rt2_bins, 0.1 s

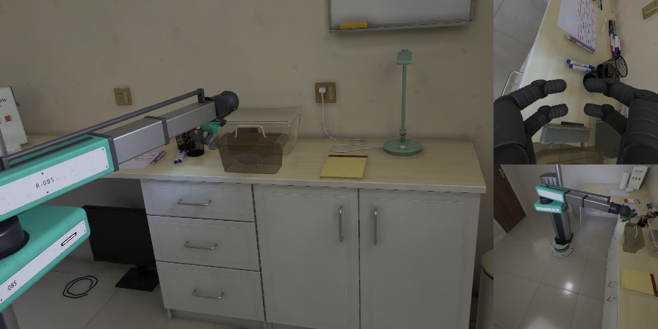R 159 900 153, -71 37 -60, -13 77 63, 20, tips 18 -18 131, 18 18 131, -18 18 131, -18 -18 131. Camera 924 -694 695, -32 88 -36, 95 30 -10

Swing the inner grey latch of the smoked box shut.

0 125 128 120 129 114 124 214 128 128 128 128 128 128 128 128 128 128 128 128
